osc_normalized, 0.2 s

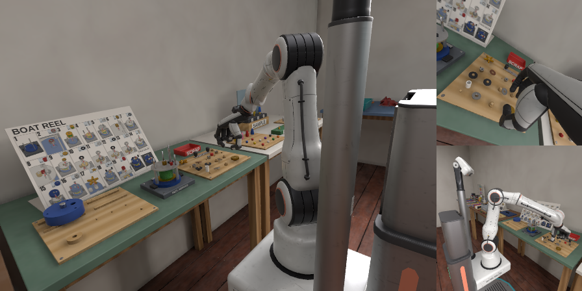R 538 -267 70, 3 8 -100, 100 -6 3, 24, tips 23 35 155, 24 98 156, 8 62 106, -14 57 94, -31 55 84. Base. Camera -160 533 426, 66 -69 -30, -74 -67 -8

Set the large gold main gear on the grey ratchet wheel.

[-0.027, -0.194, -0.108, -0.077, -0.008, 0.162, 0.65, 0.000, 0.000, 0.000, 0.000, 0.000, 0.000, 0.000, 0.000, 0.000, 0.000, 0.000, 0.000, 0.000, 0.000, 0.000, 0.000, 0.000, 0.000]
